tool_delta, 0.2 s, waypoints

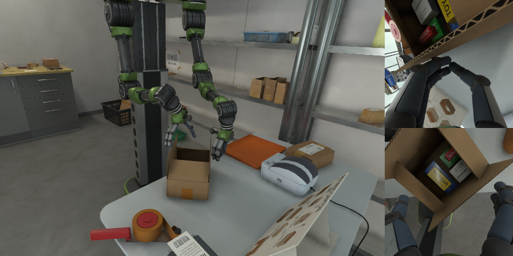R -32 451 914, 13 97 -19, -69 -5 -72, 126, tips 0 -86 138, 12 87 138, -12 86 139. L 137 522 892, -32 85 -43, 56 53 64, 0, tips 0 9 144, 12 -4 146, -12 -2 146. Base. Camera 666, 1 39 92, 100 -4 0

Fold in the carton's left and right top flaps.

R529522504509490497500t500497498i500501499m500502499 L509524479494490488500t500494497i500504498m500505498 B500500500
